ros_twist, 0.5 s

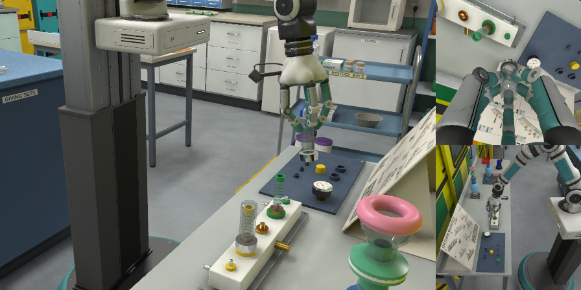R 569 -179 218, 22 -7 -97, 60 80 8, 23, tips 0 -19 147, 19 -6 146, 12 16 146, -11 16 147, -18 -6 146. Base. Camera 720 -1065 515, -35 86 -38, 92 39 4

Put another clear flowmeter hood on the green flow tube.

twist: {linear: {x: -0.040, y: -0.170, z: 0.030}, angular: {x: 0.09, y: 0.40, z: 0.42}}
gripper: {position: 0.009}
thumb: {thumb_x: 0.000, thumb_y: 0.000, thumb_z: 0.000}
index: {index_x: 0.000, index_y: 0.000, index_z: 0.000}
middle: {middle_x: 0.000, middle_y: 0.000, middle_z: 0.000}
ring: {ring_x: 0.000, ring_y: 0.000, ring_z: 0.000}
little: {little_x: 0.000, little_y: 0.000, little_z: 0.000}
cmd_vel: {linear: {x: 0.000, y: 0.000}, angular: {z: 0.000}}
